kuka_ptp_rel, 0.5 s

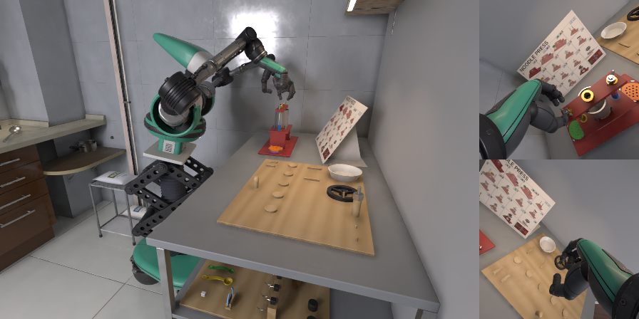R joints 151 66 -95 114 -86 90 -132, 471 -235 328, 6 0 -100, 100 1 6, 17, tips 17 24 106, 17 70 108, 6 43 74, -10 40 66, -21 39 59. L joints 146 63 -108 102 100 -70 20, 552 239 256, 0 0 -100, -94 34 0, 27, tips 15 -26 124, 24 -68 125, 6 -68 125, -9 -39 63, -22 -40 57. Torso joints 162. Base. Camera 393 -1259 447, -5 94 -35, 100 6 0

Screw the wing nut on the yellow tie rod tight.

R: PTP_REL {A1 0.12, A2 -0.03, A3 0.08, A4 -0.06, A5 0.08, A6 0.11, A7 -0.03}
R: GRIP(17.2)
L: PTP_REL {A1 2.30, A2 -15.42, A3 -3.79, A4 -1.96, A5 -12.68, A6 -24.86, A7 61.26}
L: GRIP(27.3)
L: SET_ring({ring_x 0.0, ring_y -0.7, ring_z 2.5})
L: SET_little({little_x 0.2, little_y 0.3, little_z 1.7})
